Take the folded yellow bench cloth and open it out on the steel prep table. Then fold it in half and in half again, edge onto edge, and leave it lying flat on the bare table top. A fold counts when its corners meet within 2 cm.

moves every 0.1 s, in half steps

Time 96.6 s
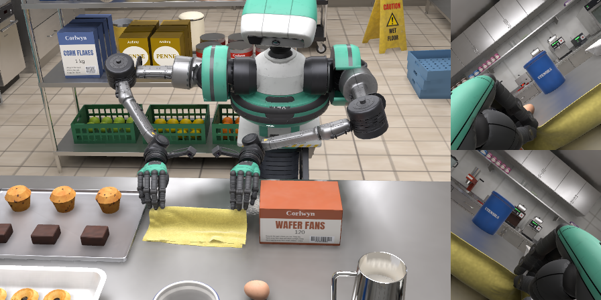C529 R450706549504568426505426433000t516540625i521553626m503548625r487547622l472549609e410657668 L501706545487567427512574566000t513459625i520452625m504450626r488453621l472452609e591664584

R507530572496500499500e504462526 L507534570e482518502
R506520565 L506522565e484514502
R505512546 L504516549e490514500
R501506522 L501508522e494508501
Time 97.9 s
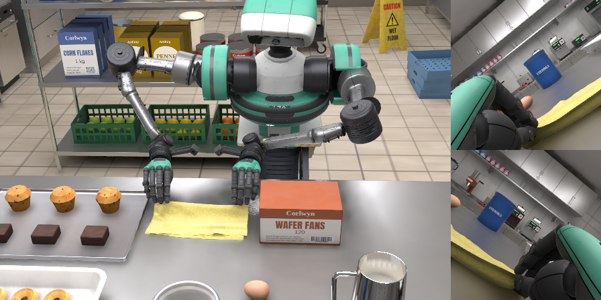C529 R451710561504567426504426433000t515539624i521555626m504554625r487555622l471557610e411649672 L502710558487567427512574566000t514461624i521449626m504445625r487444622l471442610e587667584

Rt500486500i500515500m500516500r500511500l501515499 Lt502514500i501483500m500486500r500486500l501486500
Ri500509499r500509500l502506499 Li500492498r501492500l501493499
Rt500496500i500501499l501504499 Li500495498r501497500l501496499
hold
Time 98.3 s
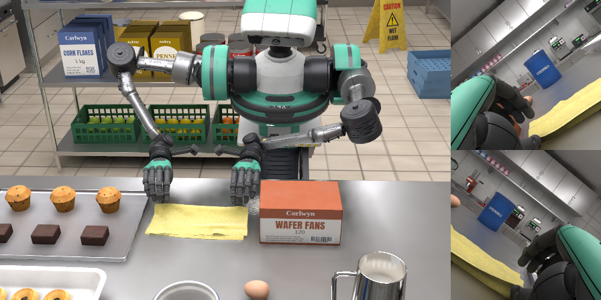C529 R451710561504567426504426433025t515527624i521567625m504567625r487566622l472568609e411649672 L502710557487567427512574566023t515473624i521436625m504434625r487433622l472432609e587667584

R501498504 L501498504
R500494516m500499500 L504494516
R498482527 L504482526
R497452530 L505450530
